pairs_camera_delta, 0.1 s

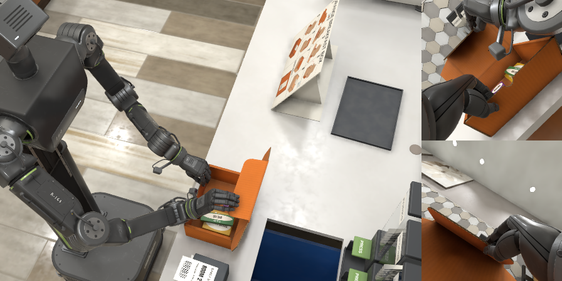R 73 170 1356, 100 6 -1, 3 -57 -82, 0, tips 12 31 104, 18 41 105, 3 42 104, -11 41 103, -23 40 92. L -30 142 1563, 29 63 72, -87 -14 47, 0, tips 12 -35 104, 17 -45 106, 4 -45 106, -11 -43 103, -23 -45 92. Base. Camera 2323, -3 -56 -83

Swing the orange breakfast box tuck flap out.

R: position x=-4 y=-1 z=-1 rotation rx=+0.8 ry=-3.5 rz=+2.4 grip=+1 thumb thumb_x=+3 thumb_y=+30 thumb_z=-15 index index_x=-2 index_y=-16 index_z=-8 middle middle_x=+1 middle_y=-5 middle_z=-2 ring ring_x=+1 ring_y=-7 ring_z=-4 little little_x=-2 little_y=-1 little_z=-1 | L: position x=+1 y=+4 z=+6 rotation rx=+0.0 ry=-0.6 rz=-0.2 thumb thumb_x=+2 thumb_y=-29 thumb_z=-16 index index_x=-1 index_y=+18 index_z=-9 middle middle_x=+0 middle_y=+5 middle_z=-3 ring ring_x=+1 ring_y=+7 ring_z=-3 little little_x=+2 little_y=+5 little_z=-2 | base forward=+0 left=+0 turn_left=+0.0
